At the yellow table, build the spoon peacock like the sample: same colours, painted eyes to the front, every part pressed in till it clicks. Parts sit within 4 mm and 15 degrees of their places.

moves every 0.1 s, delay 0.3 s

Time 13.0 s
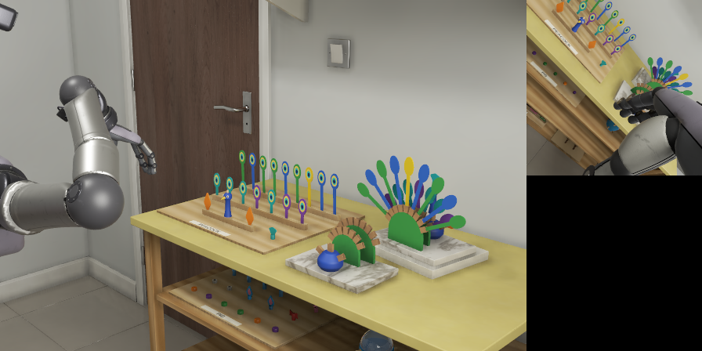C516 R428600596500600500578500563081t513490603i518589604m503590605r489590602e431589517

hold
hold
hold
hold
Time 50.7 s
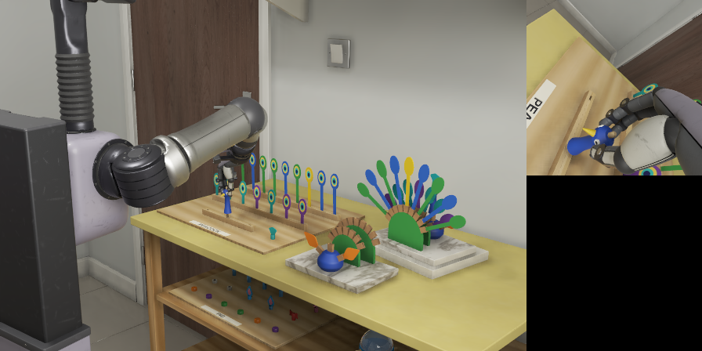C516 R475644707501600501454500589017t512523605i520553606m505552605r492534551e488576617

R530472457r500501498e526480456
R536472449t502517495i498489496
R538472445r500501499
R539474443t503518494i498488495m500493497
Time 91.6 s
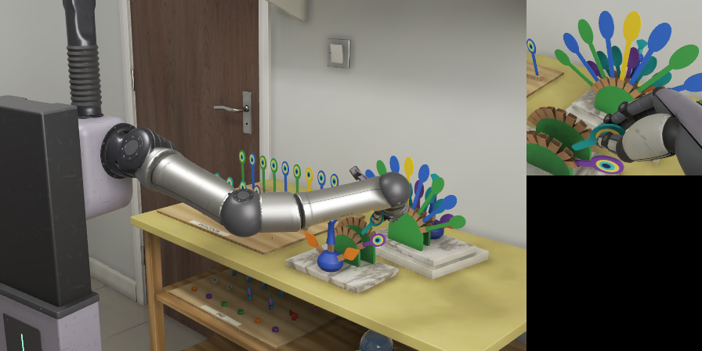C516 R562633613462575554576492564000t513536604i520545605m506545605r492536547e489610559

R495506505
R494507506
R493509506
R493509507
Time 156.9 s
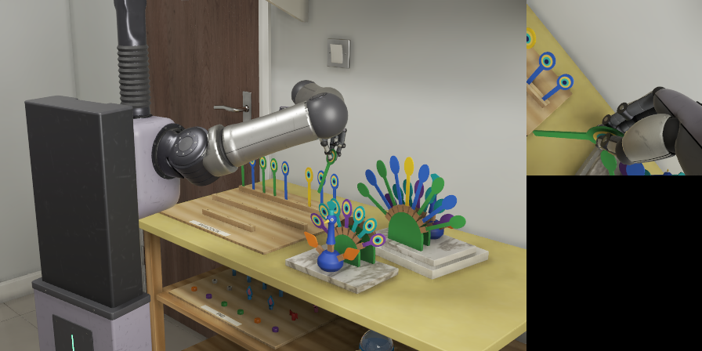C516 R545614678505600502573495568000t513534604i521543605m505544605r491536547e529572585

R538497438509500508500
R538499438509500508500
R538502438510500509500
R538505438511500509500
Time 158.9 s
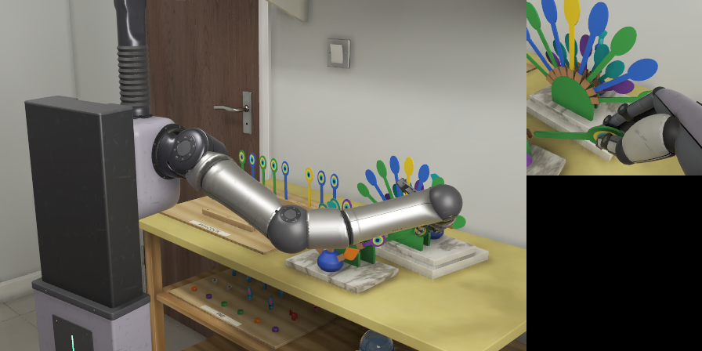C516 R584636603463576554575491565000t513535604i520543605m505543605r491536547e511617555

hold
hold
R499499502
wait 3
R498501503500501503500
R497503504499501505500
R496503505
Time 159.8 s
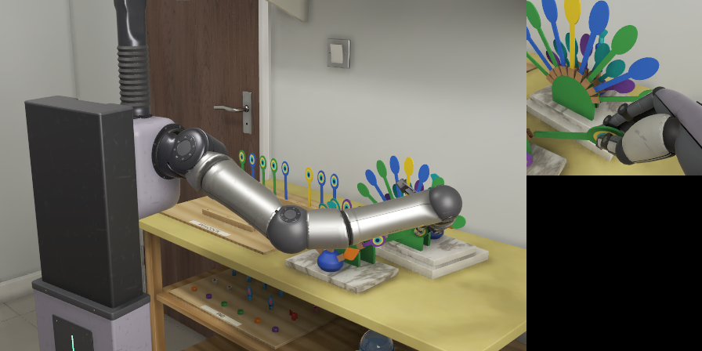C516 R584637604463576554575491565000t513535604i520543605m505543605r491536547e511617555

R496503506499500503500
R495503507
R493504508
R492504508
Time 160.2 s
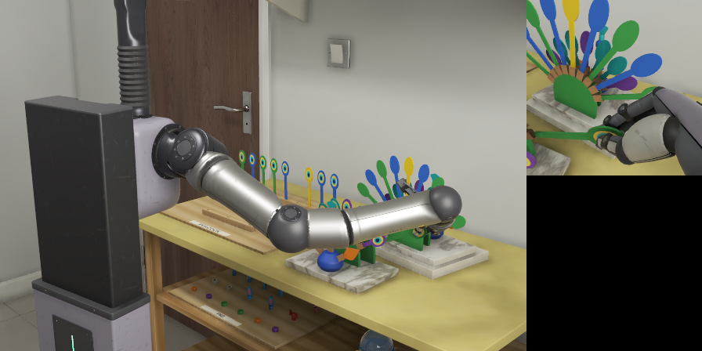C516 R583638604460574553576494565000t513535604i520543605m505543605r491536547e512617555

R491505509
R491505509
R491505509
R493503507
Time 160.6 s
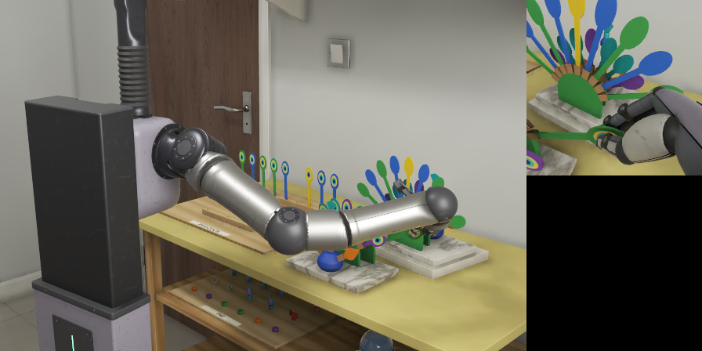C516 R582639607459574553576495565000t513535604i520543605m505543605r491536547e511617555

R495502505
R498500502
R502498498
R502497498
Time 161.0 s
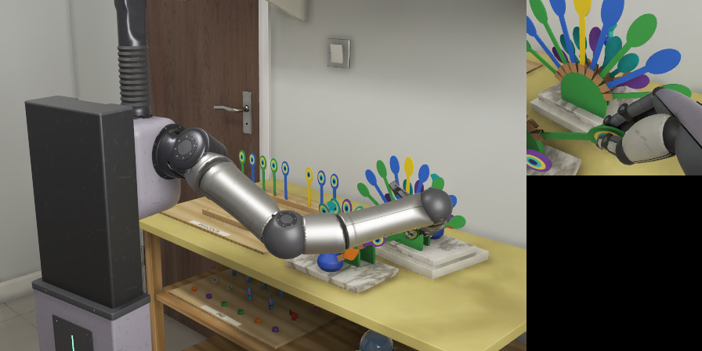C516 R580640608460574554576495564000t512535604i519543605m505544605r491536547e509619554

hold
hold
hold
R500498500t505528485i496483492m499487492
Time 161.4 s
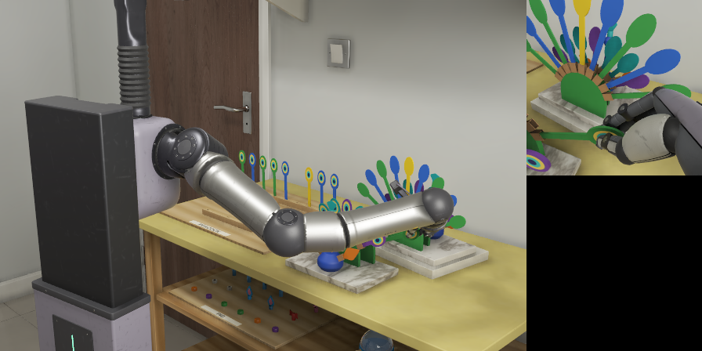C516 R581640608459574553576495565000t512535604i519543605m505544605r491536547e510618554

R499499501t501510496i499494498m500495498
R500499500t500499500i500501500m500501500
R501497499t500498500i500502500m500502500
R503491496t500498500i500503500m500503500
R506485494t500497499i500504499m500504499
R507480493t500494500i500507500m500506500r500499503
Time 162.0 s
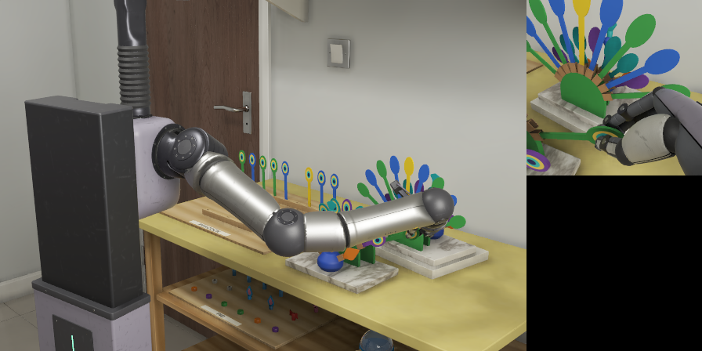C516 R581640608459574553576495565000t513532604i520545606m505545605r491536547e510618554

R505479495t500495500i500506500r500499504
R499478503498500498500r500499504e502497501
R491478514496500497500r500499505
R481475528494500495500
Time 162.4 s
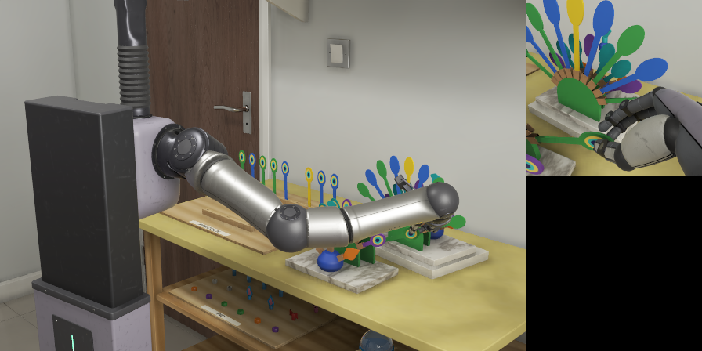C516 R583635606459574553576495565010t512528604i520550605m505550605r491535549e511616554

R473473540492500493500
R468471549490500491500r500500502
R466471556489500490500
R465472560489500490500e508487502
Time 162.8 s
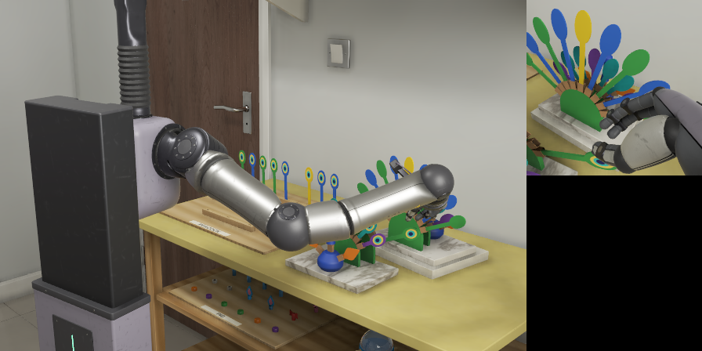C516 R580628610462578550576495565014t512526604i520553606m505552605r491534554e511615554

R466474562489500490500e514482507
R467476564489499490500e520476512
R468479565488499490500
R469483567488500490500
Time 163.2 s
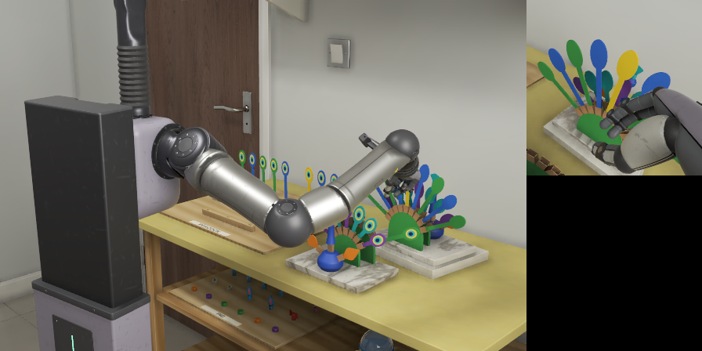C516 R570620627470587540575495566014t513526604i520553606m505552605r491534556e510613552

R471487569488500489500
R473491570488500489500
R475495571488500489500
R478501572487500489500
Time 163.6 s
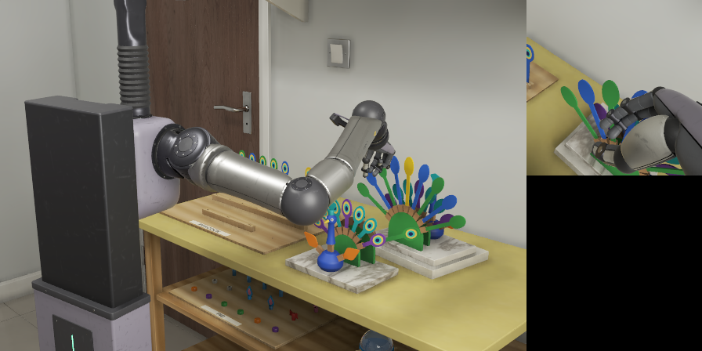C516 R561614647480594528575496566014t513526604i520553606m505552605r491534556e518604557

R480505573487500489500
R483510573487500488500
R485515572487499488500
R487520571488499488500
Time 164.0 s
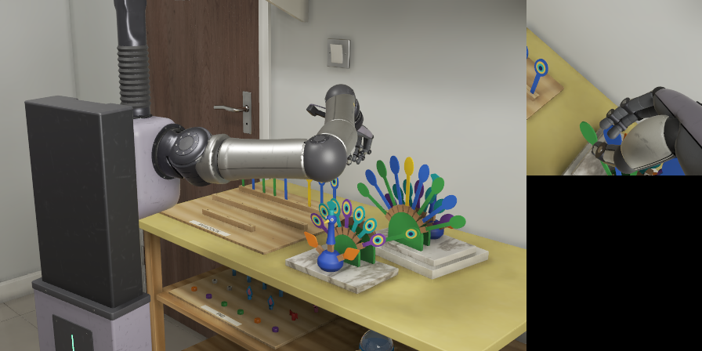C516 R554613668491599514574497567014t513526604i520553606m505552605r491534556e527587571

R488525569488499489500
R490528564489500489500e492489582
R492529557490500490500
R494526544492500492500
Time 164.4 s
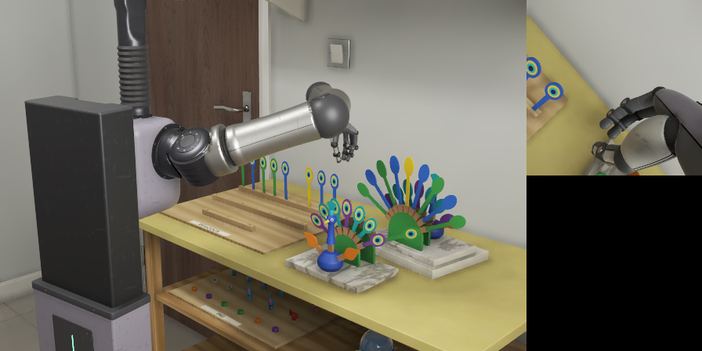C516 R551618690504600499573498568014t513526604i520553606m505552605r491534556e531571595

R495522532494500494500
R497514518
R498507509
R498502503
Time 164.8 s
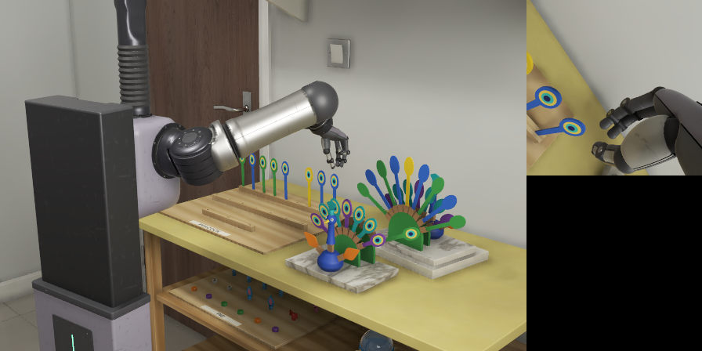C516 R549627707513598488573498568014t513526604i520553606m505552605r491534556e528569620

hold
hold
hold
hold
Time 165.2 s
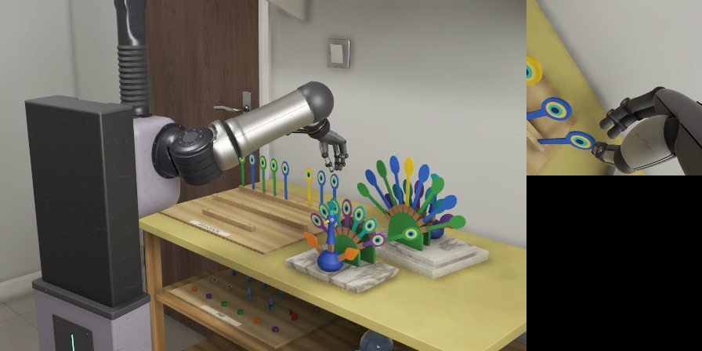C516 R549630711516598486573498568014t513526604i520553606m505552605r491534556e526570626

hold
R499499499
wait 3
R499506500
R499513500499500500500
R499519500
R500520500t500503501i500495500m500496500
R499516501i500494500m500495500
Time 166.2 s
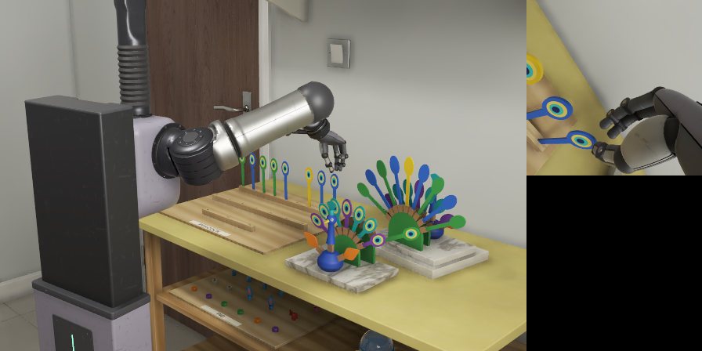C516 R549630710516598486573498568014t513526604i520553606m505552605r491534556e526570626

R499512500t500504500i500494500m500495500
R499508500t500506500i500494500m500495500
R499506500t500506500i500494500m500495500
R499505500t500505500m500495500
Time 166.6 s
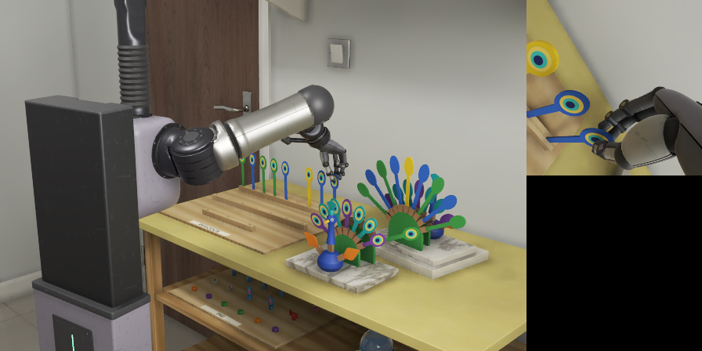C516 R549636711516598485573498568008t513528605i520549606m505548605r491534556e527572628

Rt501507497i499495498m500497498
R499497500t503523489i497488495m499490494r500500498
R499489500t506535478i495483491m498484489
R499482499t506538475i494481489m498483488r500500497e501497494
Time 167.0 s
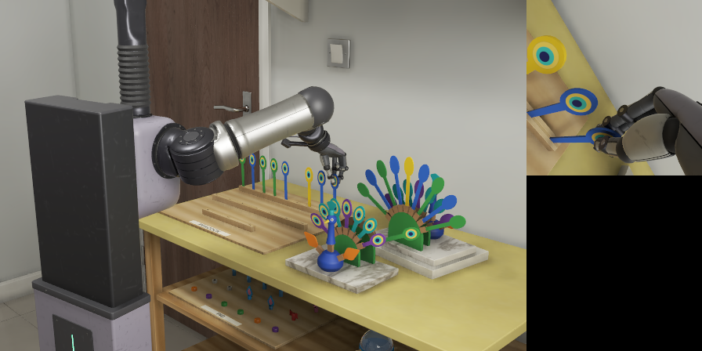C516 R549639711516598486573498568000t512532605i520544606m505544606r491534556e527573628

R499478495501500501500i493480489m498482488e502495490
R499475487502500502500r500500498
R501472476504500504500r500500498
R504468463507500505500r500500498
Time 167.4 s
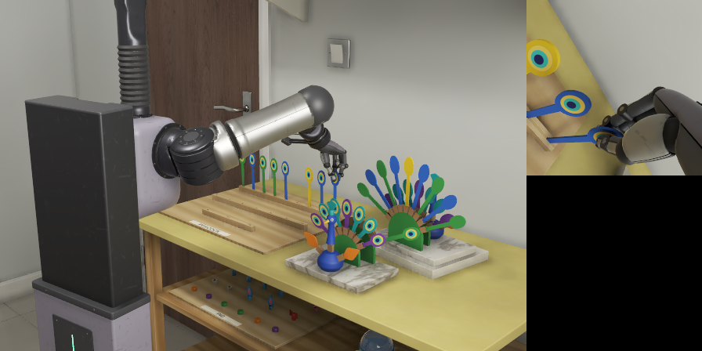C516 R549636711516598486573498568000t512534604i520543605m505544605r491534553e527572628

R506464452509500507500
R508461444510500508500t507536476r500501498
R510460439511500509500
R512462437511499509500
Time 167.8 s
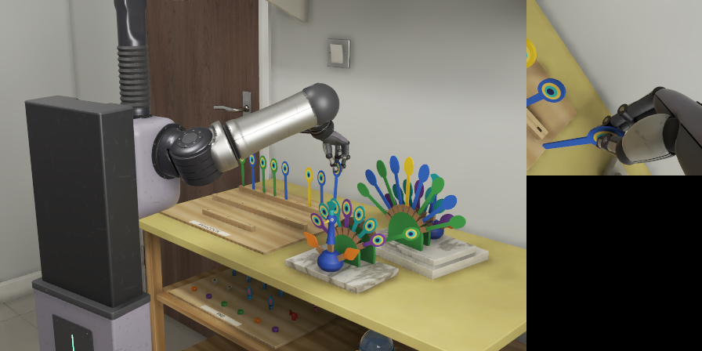C516 R550627703512599491573498568000t512535604i520543606m505544605r491534551e529569619

R514465436512499509500r500501498
R516468435512499509500
R517471434512500509500
R519475432512500510500
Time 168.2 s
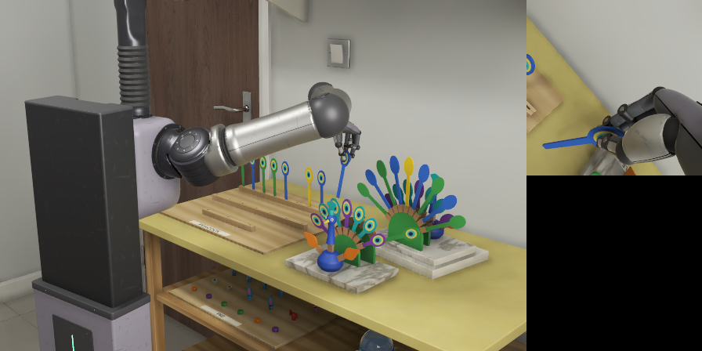C516 R553615684502600503573496568000t512535604i520543606m505544605r491535549e531571595

R521480432512500510500
R523486431512500510500
R524492431512500510500
R525499430513499510500e477545471
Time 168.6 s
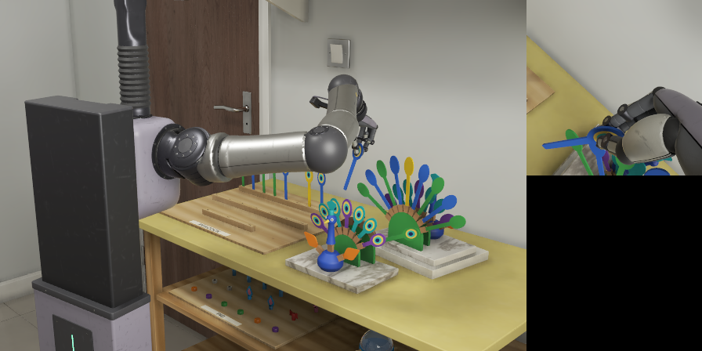C516 R559606664492598516574494568000t512535604i520543606m505544605r491536548e528583573

R525506431513499510500
R526515432512500510500
R526523434512500509500
R524531439511500509500
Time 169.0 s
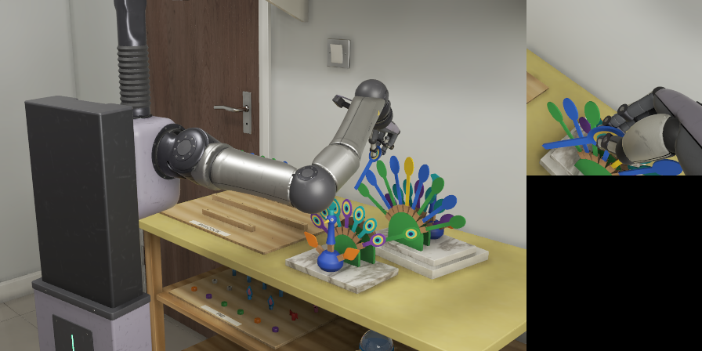C516 R566604642482594530574493567000t512535604i520543606m505544605r491536548e521599561

R522537444511500508500
R518539453509500507500
R514538462507500506500
R509533474505500504500e493514500
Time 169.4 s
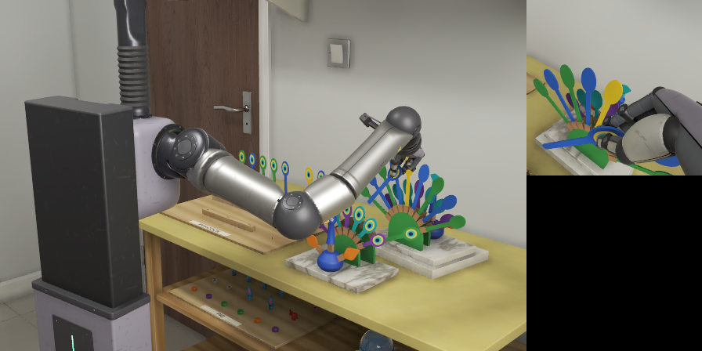C516 R574611622472586542575492566000t512535604i520543606m505544605r491536548e514610555

R505526483503500503500e495512501
R502517492
R500508497501500501500
hold
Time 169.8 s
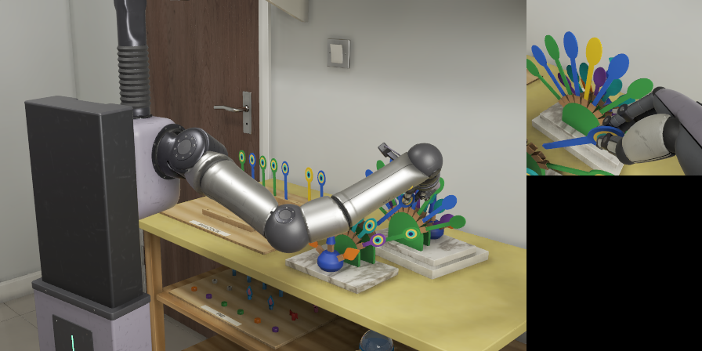C516 R578622610467581549575491566000t512535604i520543606m505544605r491536548e510616553

hold
hold
hold
hold
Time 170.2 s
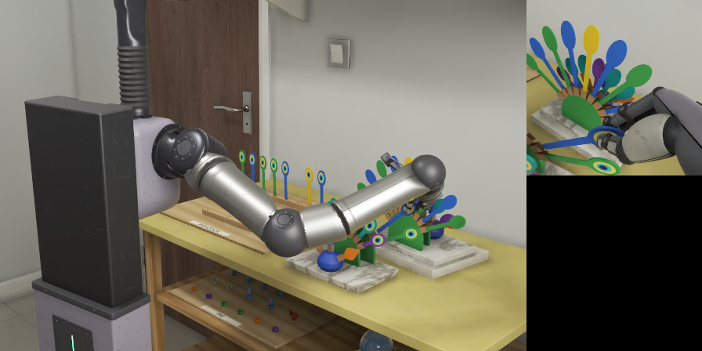C516 R579625609466579550575491565000t512535604i520543606m505544605r491536548e509618554

R500500502
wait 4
R500501503498502503500
R499503504496503505500
R498504505496504506500
R497504505
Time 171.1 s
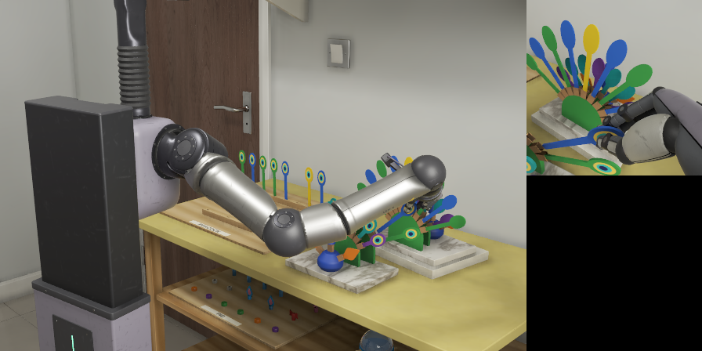C516 R579625609466579550575491565000t512535604i520543606m505544605r491536548e509618554

R496505506
R494506507
R493508507
R492508508i494479488r500501499
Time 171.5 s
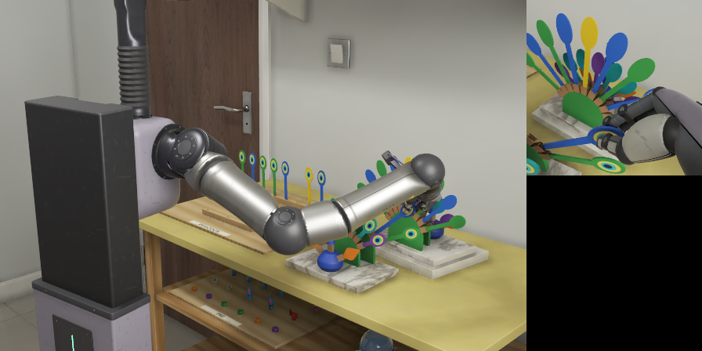C516 R578627610463579549578497563000t512535604i520543606m505544605r491536548e510617553

R492509508
R493508508
R494506506
R495505505
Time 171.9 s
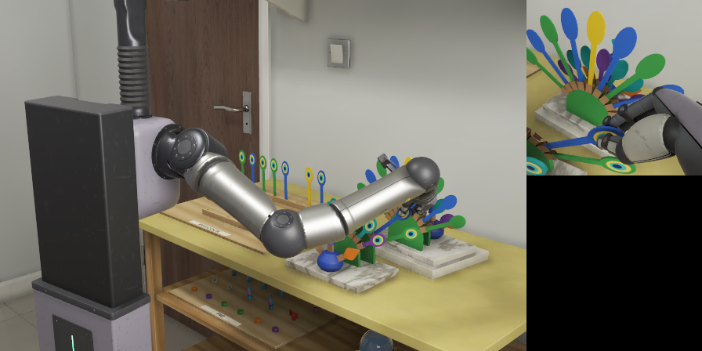C516 R577629612463579549578498563000t512535604i520543606m505544605r491536547e509618553

R499501502
R502497499
R502496498
hold
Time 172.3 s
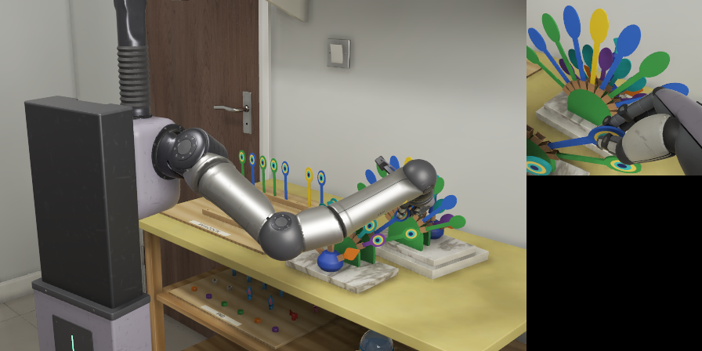C516 R576630613464579549578497562000t512535604i520543605m505544605r491537547e508619552

hold
R501497499
hold
hold
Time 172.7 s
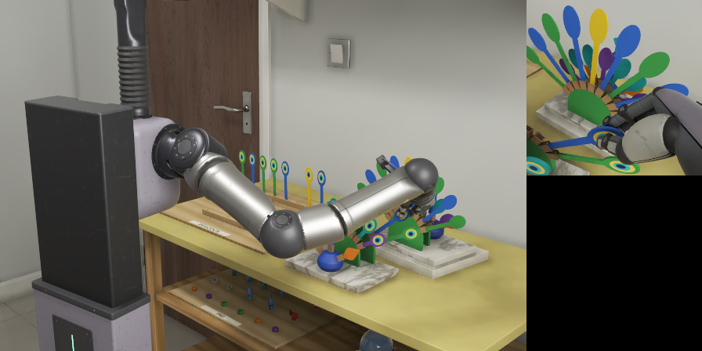C516 R576630613463579548578498563000t512535604i520543605m505544605r491537547e508619553

R500498500t503520491i497489495m499490495
Rt499500500i500499500m500499500
Rt500499500i500502500m500501500
R501497499t500498500i500503500m501503500
R503490497t500497499i500503499m500504499
R504483495t500494500i500509500m500507500r500499502
R506476494i500507500r500498505
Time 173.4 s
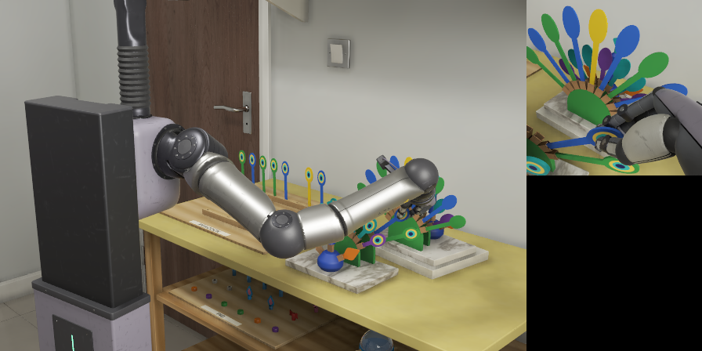C516 R576630612463579549578498563000t512532605i521544606m505545606r491537547e508618553

R506471495r500498505
R502468504499499499500t501499500r500498506
R496468514498499498500
R487469531496499497500e508491505
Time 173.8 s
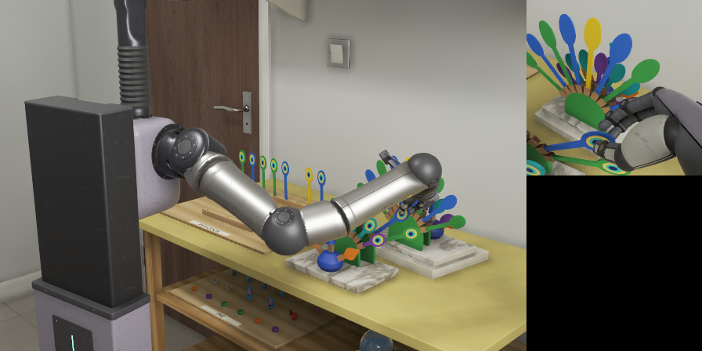C516 R578626611463579549578498563012t512527604i520552606m505551605r491536549e510617553

R480471544495500496500r500500501
R474475556494500495500
R471480562494500494500
R468485565494499494500
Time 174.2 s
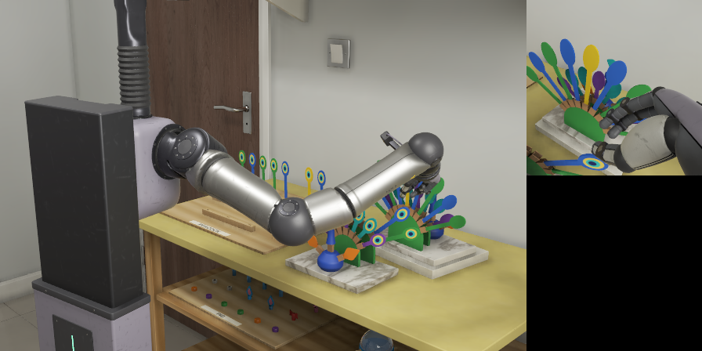C516 R578616614464581547577498563014t513527604i520553606m505553606r491534554e512612554

R467489566494499495500r500500501
R466492567494499495500
R466494568494499495500
R466496568494499494500
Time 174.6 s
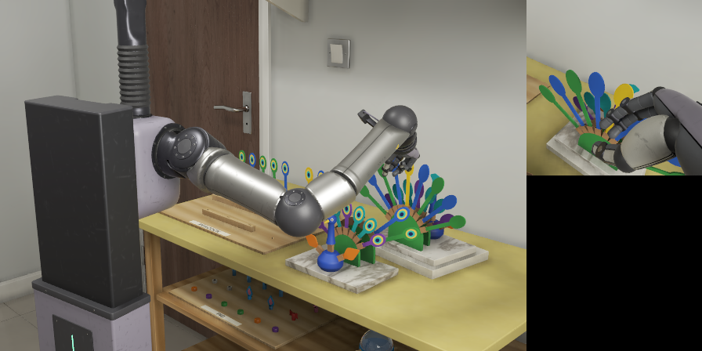C516 R570609631469586541577498564014t513527604i520553606m505553606r491534555e515608556

R466498567495499494500
R465500567495499494500
R465502567494499495500
R465502567494499494500
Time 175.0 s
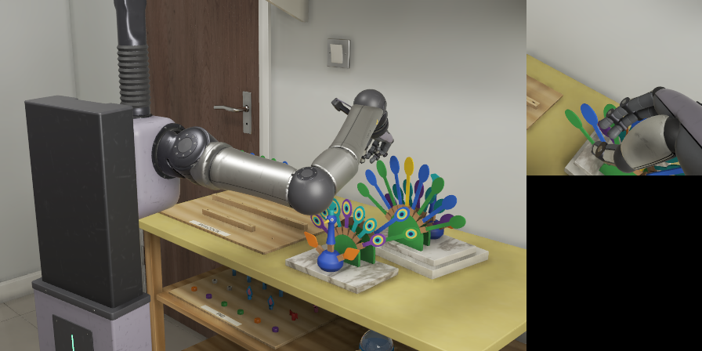C516 R560607652473590534576498565014t513526604i520553606m505553606r491534556e521598561

R466504567494500494500
R466505567494500494500
R465506566494499495500
R465506566494499495500
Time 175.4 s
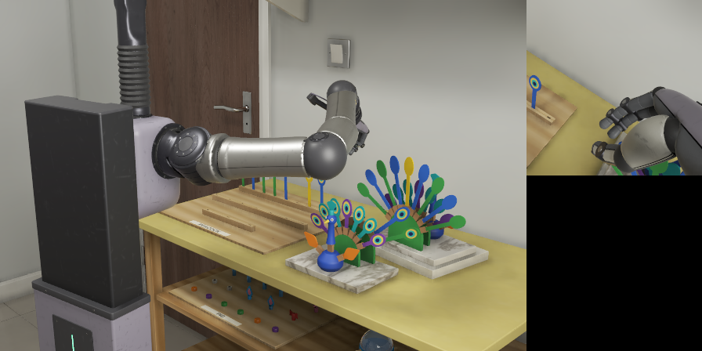C516 R549608673479594528575498566014t513526604i520553606m505553606r491534556e528584573

R465508566494499494500
R465509566494499494500e489476576
R464510566495499494500e484483577
R464511566495499494500e479490577
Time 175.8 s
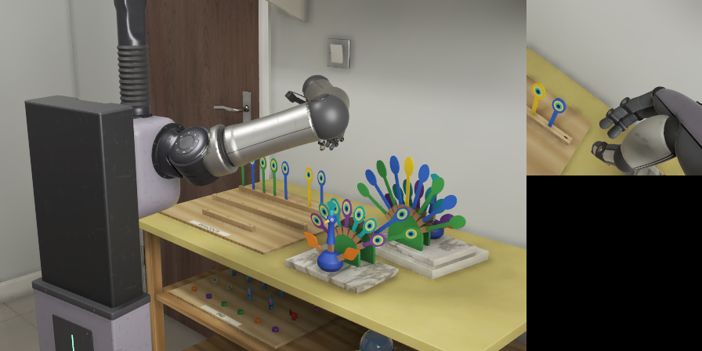C516 R539610694484596521575498566014t513526604i520553606m505553606r491534556e530569593

R464512566494499494500e473494576
R464513565494499494500e468501575
R464514564494500495500e463507573
R464516564495500495500e458514571
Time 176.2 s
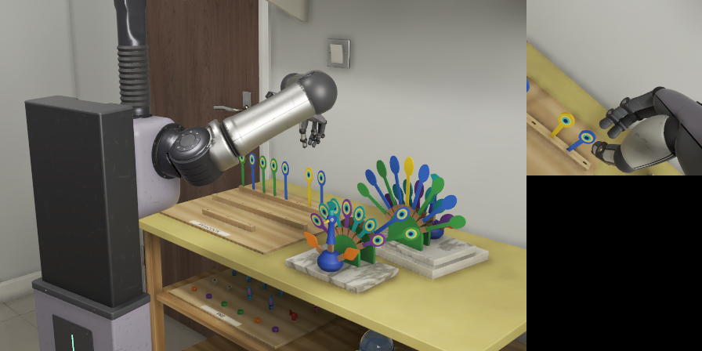C516 R529613714490598514574498567014t513526604i520553606m505553606r491534556e526562617

R464518563495500495500e454522568
R466522558495499495500
R470525551496499495500
R477526537497499496500
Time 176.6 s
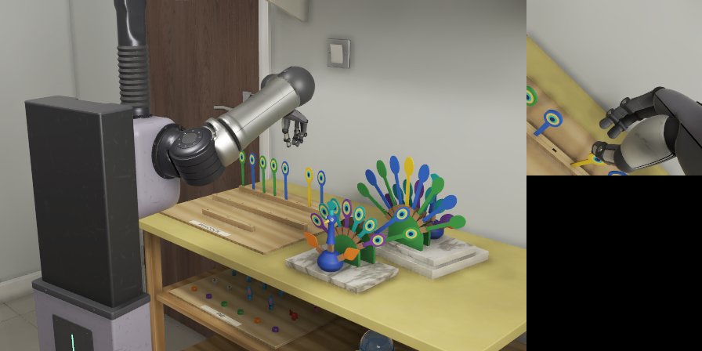C516 R519617735495600507574499567014t513526604i520553606m505553606r491534556e515563641

R485524524
R492517512
hold
hold
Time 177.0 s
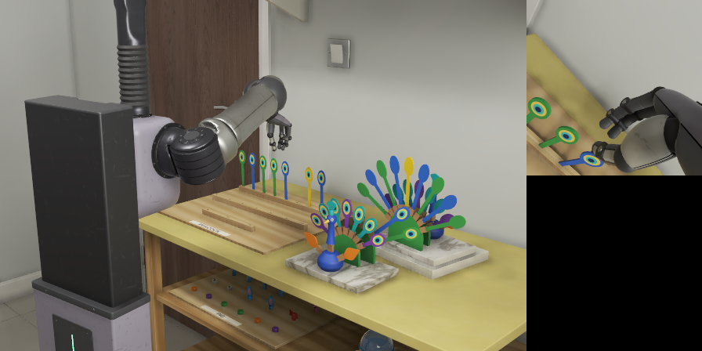C516 R510625752500600502573499568014t513526604i520553606m505553606r491534556e500573659

hold
hold
hold
hold
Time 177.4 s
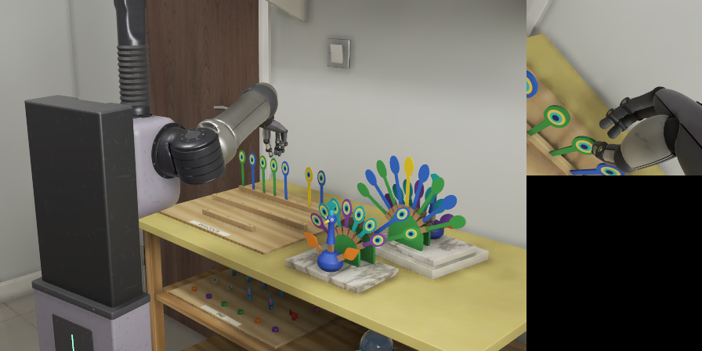C516 R508630755501600501573498568014t513526604i520553606m505553606r491534556e497576663

R499498498
hold
hold
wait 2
R500507499
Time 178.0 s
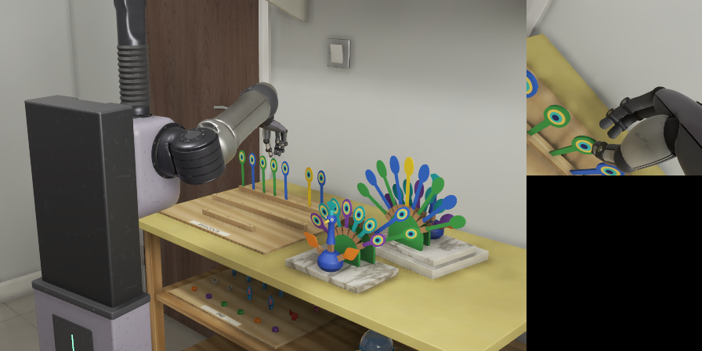C516 R508630754501600501573498568014t513526604i520553606m505553606r491534556e497576662

R500514500
R500520500
R500520500t500503501i500495500m500495500
R500517500t500504501i500494500m500494500
R499512499t500505500i500494500m500494500
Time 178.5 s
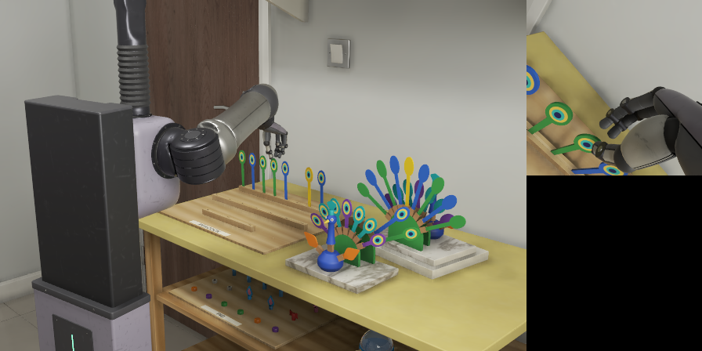C516 R508632754501600501573498568014t513526604i520553606m505553606r491534556e497577662

R499508499t500506500i499494500m500494500
R499506499t500506500i499494500m500494500
R499505499t500506499
Rt501515494i498492497m500493496r500500499
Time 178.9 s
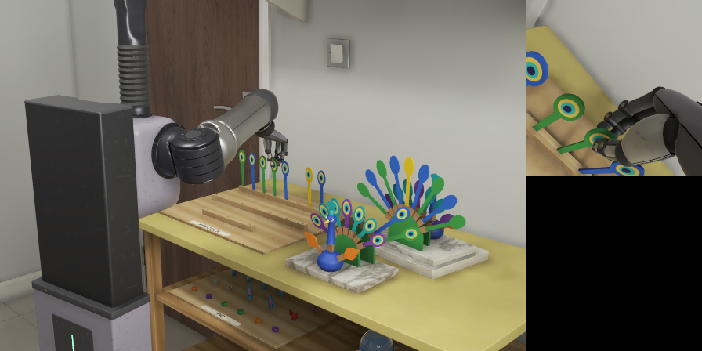C516 R508637754501600501573498568004t513530605i520547606m505547606r491534556e497579663

R499497500t504529484i496486493m499487491r501500497
R499489500t506538473i495480488m498482486
R499480499t506537475e502494498
R498473496500500501500i498478488m498481487r500500498
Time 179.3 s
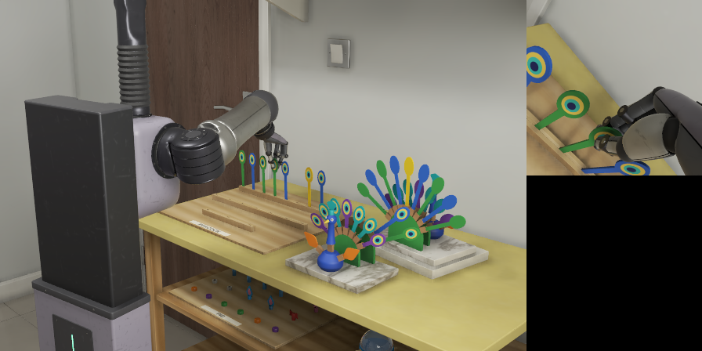C516 R508639754501600502573498568000t513533605i519544606m505544606r491534555e497580663

R496468486502500502500t505536476r500500498
R495466474503500503500i495479489m498482488r500500498
R497465459506500504500r500500498
R502466447507500505500e542460446
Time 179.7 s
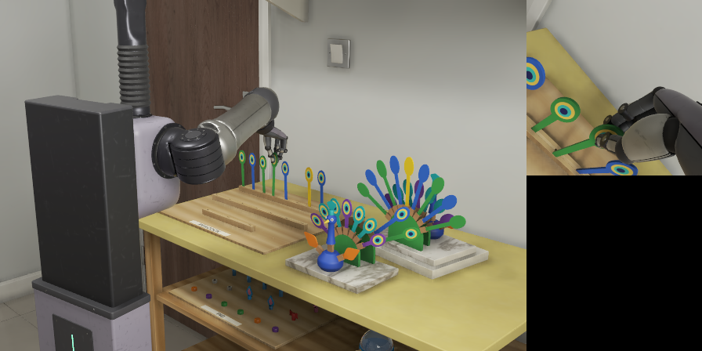C516 R508633754501600501573498568000t514535604i519544605m505543605r492534552e497578663

R510468438508500506500r500500498
R517472435508500506500
R523474435508500506500
R527477436507500506500t504536476r500501499e537492425
